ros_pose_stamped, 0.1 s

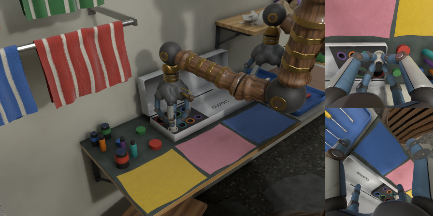R 402 -65 950, 0 0 -100, 0 100 0, 195, tips 0 -110 179, 109 0 179, 0 109 179, -109 0 179. L 555 295 859, 0 0 -100, -70 71 0, 22, tips 0 21 178, 21 0 179, 0 -21 179, -21 0 179. Base. Camera -261 929 1541, 70 -50 -52, -60 -80 -5
right_pose: {position: {x: 0.4015, y: -0.0646, z: 0.9505}, orientation: {x: 0.000, y: -1.000, z: 0.000, w: 0.001}}
right_gripper: {position: 0.1954}
right_thumb: {thumb_x: 0.0000, thumb_y: -0.1096, thumb_z: 0.1789}
right_index: {index_x: 0.1094, index_y: 0.0000, index_z: 0.1790}
right_middle: {middle_x: 0.0000, middle_y: 0.1094, middle_z: 0.1790}
right_ring: {ring_x: -0.1094, ring_y: 0.0000, ring_z: 0.1790}
left_pose: {position: {x: 0.5553, y: 0.2949, z: 0.8593}, orientation: {x: 0.381, y: -0.925, z: -0.002, w: 0.001}}
left_gripper: {position: 0.0223}
left_thumb: {thumb_x: 0.0000, thumb_y: 0.0209, thumb_z: 0.1783}
left_index: {index_x: 0.0207, index_y: 0.0001, index_z: 0.1788}
left_middle: {middle_x: -0.0001, middle_y: -0.0209, middle_z: 0.1787}
left_ring: {ring_x: -0.0212, ring_y: 0.0003, ring_z: 0.1785}
base: {forward: 0.0000, left: 0.0000, turn_left: 0.000}

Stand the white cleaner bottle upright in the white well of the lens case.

right_pose: {position: {x: 0.4014, y: -0.0644, z: 0.9505}, orientation: {x: 0.000, y: -1.000, z: 0.000, w: 0.000}}
left_pose: {position: {x: 0.5555, y: 0.2952, z: 0.8545}, orientation: {x: 0.381, y: -0.925, z: -0.002, w: 0.000}}
left_gripper: {position: 0.0077}
left_thumb: {thumb_x: 0.0000, thumb_y: 0.0110, thumb_z: 0.1729}
left_index: {index_x: 0.0066, index_y: 0.0001, index_z: 0.1714}
left_middle: {middle_x: -0.0008, middle_y: -0.0069, middle_z: 0.1716}
left_ring: {ring_x: -0.0070, ring_y: 0.0011, ring_z: 0.1708}
base: {forward: 0.0000, left: 0.0002, turn_left: 0.000}
